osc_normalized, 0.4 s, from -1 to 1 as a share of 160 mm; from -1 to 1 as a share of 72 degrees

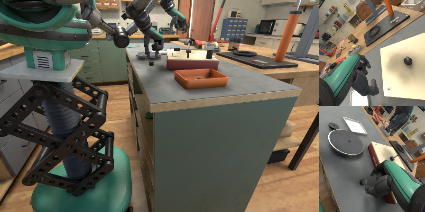R 395 113 911, 0 2 -100, 84 54 1, 21, tips 15 22 124, 15 72 125, 7 43 74, -10 41 66, -22 39 59. L 579 265 995, 0 0 -100, -99 -12 0, 24, tips 16 -20 106, 17 -74 108, 6 -44 74, -10 -40 66, -21 -39 60. Base. Camera 233 -687 1057, 21 86 -47, 97 -24 1

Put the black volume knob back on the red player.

[-0.006, 0.005, -0.027, 0.000, 0.000, 0.000, 0.56, 0.000, 0.000, 0.000, 0.000, 0.000, 0.000, 0.000, 0.000, 0.000, 0.000, 0.000, 0.000, 0.000, 0.000, 0.000, -0.001, 0.002, 0.002, 0.000, 0.000, 0.000, 0.51, 0.000, 0.000, 0.000, 0.000, 0.000, 0.000, 0.000, 0.000, 0.000, 0.000, 0.000, 0.000, 0.000, 0.000, 0.000, 0.000, 0.000, 0.000]
